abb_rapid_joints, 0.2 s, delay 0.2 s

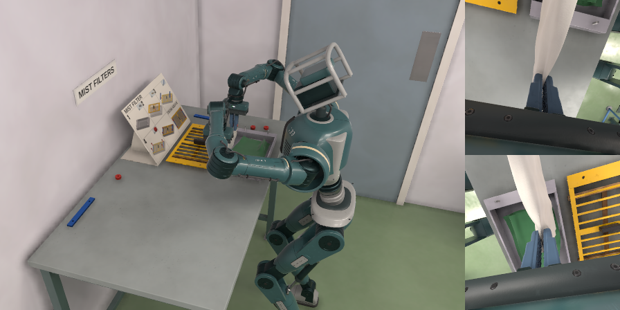R joints 108 39 -87 111 -70 92 -15, 396 -105 200, 1 12 -99, 100 -3 1, 6. L joints 111 36 -93 108 -68 88 -19, 399 91 194, -1 -11 -99, -100 3 1, 4. Torso joints 362. Base. Camera -23 1451 1171, 21 -79 -57, -96 -27 2
T_ROB_R: MoveAbsJ [107.9,39.0,-86.7,110.7,-70.2,91.5,-14.6], vmax, fine, tool0;
T_ROB_R: g_MoveTo 5.9;
T_ROB_L: MoveAbsJ [111.5,35.7,-92.6,108.1,-67.6,88.2,-19.1], vmax, fine, tool0;
T_ROB_L: g_MoveTo 3.7;
Set_torso [362.0];
Set_base [0.0,0.0,0.0];

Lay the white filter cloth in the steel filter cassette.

T_ROB_R: MoveAbsJ [107.9,52.8,-87.6,110.5,-71.0,95.9,-28.7], vmax, fine, tool0;
T_ROB_R: g_MoveTo 4.7;
T_ROB_L: MoveAbsJ [110.7,18.8,-92.7,96.3,-68.4,85.6,-13.8], vmax, fine, tool0;
T_ROB_L: g_MoveTo 0.0;
Set_base [0.0,0.2,0.0];
